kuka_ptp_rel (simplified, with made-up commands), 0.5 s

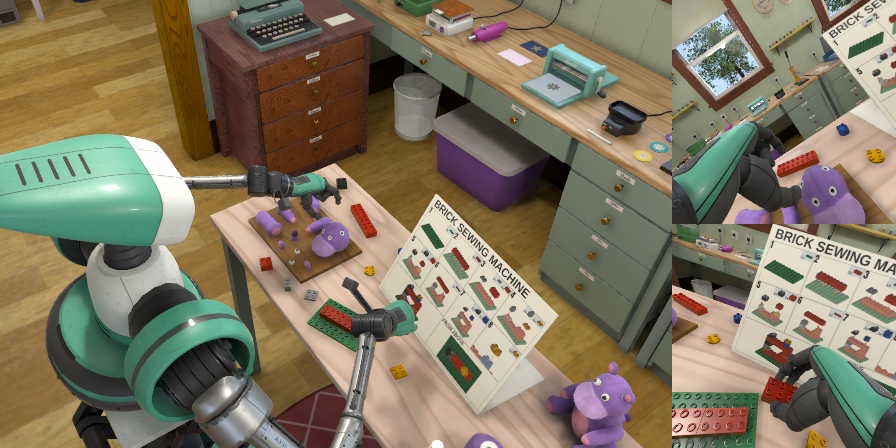R joints 24 43 -40 110 28 -54 58, 482 -115 76, 8 38 -92, 100 -5 6, 25, tips 15 26 124, 25 66 125, 4 66 125, -10 43 56, -22 42 51. L joints 29 57 -40 106 26 -36 46, 556 238 138, 38 -16 -91, -92 9 -39, 33, tips 15 -14 125, 15 -80 125, 7 -44 74, -10 -40 66, -22 -39 60. Torso joints 308. Base. Camera -124 -786 1254, 41 59 -69, 82 -58 -1

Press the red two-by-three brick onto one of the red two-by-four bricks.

R: PTP_REL {A1 4.55, A2 1.64, A3 -5.41, A4 0.22, A5 15.89, A6 3.76, A7 -18.87}
R: GRIP(10.0)
L: PTP_REL {A1 0.03, A2 -0.02, A3 -0.03, A4 -0.07, A5 0.04, A6 0.03, A7 -0.04}
